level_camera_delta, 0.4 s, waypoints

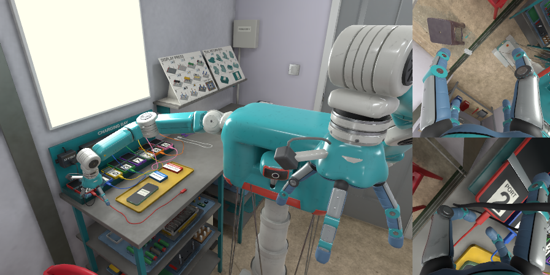R -514 696 916, -19 95 23, 58 -8 81, 27, tips 0 -20 111, 96 0 109, 0 20 111, -96 0 109. L 175 254 273, -1 100 0, -84 -1 55, 126, tips 0 73 123, 73 0 123, 0 -73 123, -73 0 123. Base. Camera 741, -1 42 91, 100 2 0

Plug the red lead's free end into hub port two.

R632461447479540492498t500501500i500500500m500500500r500500500 L500500500m500500500 B500500500
